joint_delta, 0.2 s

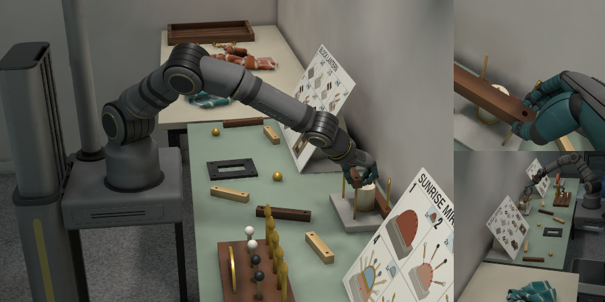R joints 51 46 39 87 12 28 -31, 591 -103 132, 0 36 -93, 100 -1 0, 17, tips 13 25 104, 18 54 105, 4 55 104. Torso joints 556. Base. Camera 200 -1424 836, 6 91 -42, 100 -8 -3

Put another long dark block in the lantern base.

R493506493500496493501485t501517495i499490497m500494498 B500500500
